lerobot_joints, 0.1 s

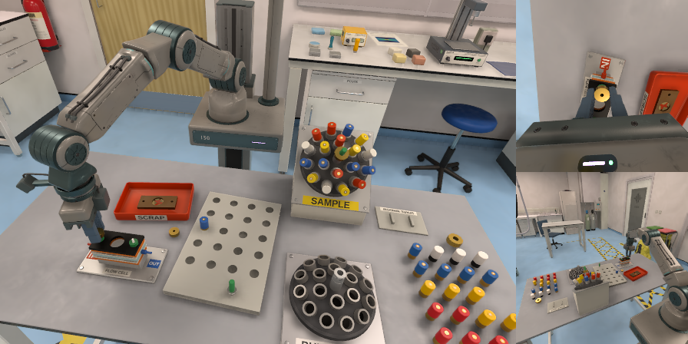R joints 13 55 -7 55 6 70 56, 708 -183 102, 0 0 -100, -97 -26 0, 24. Torso joints 518. Camera 1119 184 653, -77 -4 -63, -9 99 5
{"j1.pos": 12.5, "j2.pos": 54.7, "j3.pos": -7.3, "j4.pos": 55.2, "j5.pos": 6.5, "j6.pos": 70.4, "j7.pos": 56.0, "grip.pos": 22, "t1.pos": 518.2}

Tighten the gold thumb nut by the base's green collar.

{"j1.pos": 9.6, "j2.pos": 55.1, "j3.pos": -13.8, "j4.pos": 55.3, "j5.pos": 12.1, "j6.pos": 70.7, "j7.pos": 85.1, "grip.pos": 15, "t1.pos": 518.3}
